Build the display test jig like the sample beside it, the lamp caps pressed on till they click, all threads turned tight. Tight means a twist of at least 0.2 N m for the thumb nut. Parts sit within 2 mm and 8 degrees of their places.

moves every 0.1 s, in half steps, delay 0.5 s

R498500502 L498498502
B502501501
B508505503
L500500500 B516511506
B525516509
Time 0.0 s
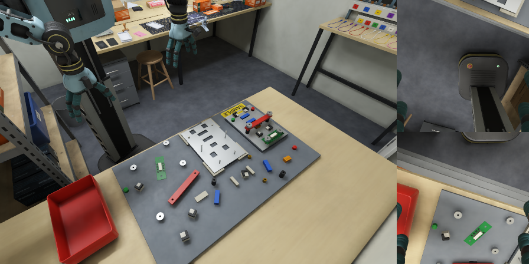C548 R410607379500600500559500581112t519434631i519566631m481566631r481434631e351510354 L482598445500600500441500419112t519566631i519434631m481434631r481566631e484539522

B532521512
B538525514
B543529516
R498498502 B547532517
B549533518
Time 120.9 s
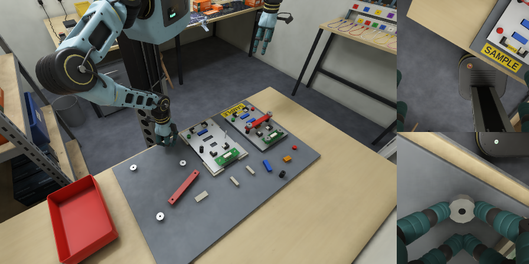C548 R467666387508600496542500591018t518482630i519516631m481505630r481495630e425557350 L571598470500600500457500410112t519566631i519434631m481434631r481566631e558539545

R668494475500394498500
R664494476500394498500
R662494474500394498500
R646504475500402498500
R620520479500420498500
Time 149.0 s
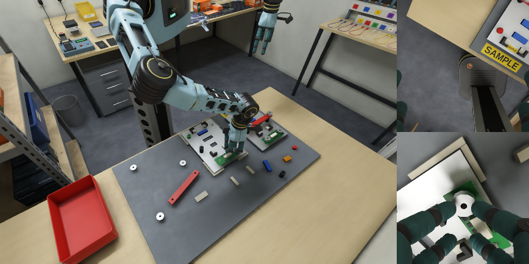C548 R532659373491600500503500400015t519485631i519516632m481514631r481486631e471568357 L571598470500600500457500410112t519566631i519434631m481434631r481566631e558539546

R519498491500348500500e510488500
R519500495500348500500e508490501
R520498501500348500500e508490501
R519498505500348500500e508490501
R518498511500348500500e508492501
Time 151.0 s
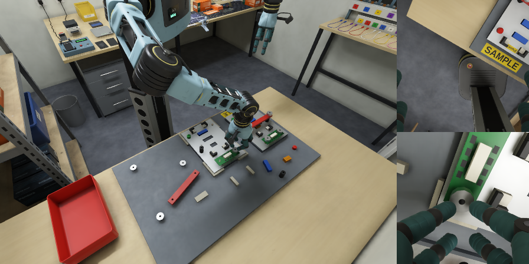C548 R538657377504600507416500554012t518486632i519514632m481514631r481486631e474561355 L571598470500600500457500410112t519566631i519434631m481434631r481566631e558539546

Ri500500499
R500500500500508500500
R506502499500550500500
R512504496500596500500
R515504494500632500500e500506502
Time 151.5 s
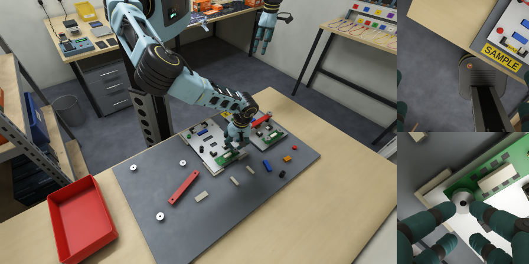C548 R536659377500600508400500500012t518486632i519514632m481514631r481486631e475561356 L571598470500600500457500410112t519566631i519434631m481434631r481566631e558539546

R515504490500646500500t501500499e500504502
R512502486500650498500i500501501e504502501
R509502482500652498500t501500499
R505502481500652498500
R501502480500652500500i500502501
R495502479500652500500e500508502
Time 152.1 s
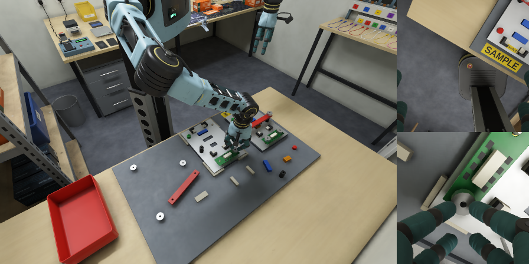C548 R538659377503600507409499542011t518486631i519513630m481514631r481486631e474562356 L571598470500600500457500410112t519566631i519434631m481434631r481566631e558539546

R491502479500652500500t500500501e500506502
R487502482498652498500i500503502e498508502
R483502484498654498500t500499501e496510503
R480504489498654498500e499512504
R477504494500652500500e499512504
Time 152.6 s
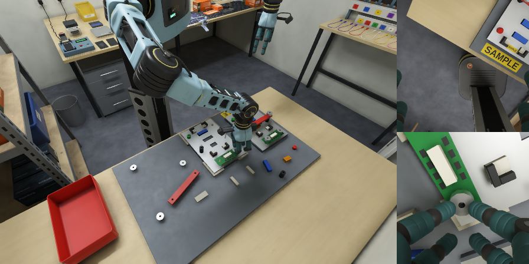C548 R541659374508600501485500599011t519486630i519513630m481514631r481486631e474562356 L571598470500600500457500410112t519566631i519434631m481434631r481566631e558539546

R475504498500652500500i500503501e499514504
R474504502500652500500e496514503
R477504506498652500500e497516505
R477504510498652500500e497516505
R480504513498654500500e497516505
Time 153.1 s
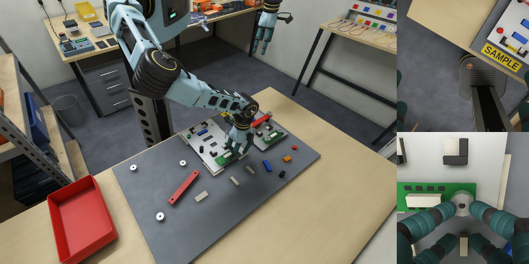C548 R539659369505600493581501558011t519487631i519514631m481514631r481486631e473564356 L571598470500600500457500410112t519566631i519434631m481434631r481566631e558539546

R483502519498654500500i500502500e499514504
R487502522500652500500
R491502522500644500500
R494502515500604502500i500499500
hold
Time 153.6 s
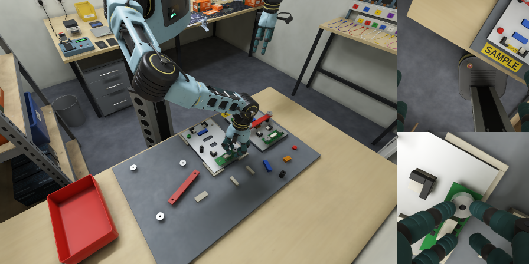C548 R534659369495600493583500444013t519486631i519515632m481514631r481486631e472566356 L571598470500600500457500410112t519566631i519434631m481434631r481566631e558539546

hold
R496502503500506500500i500498500
hold
Ri500497499
hold
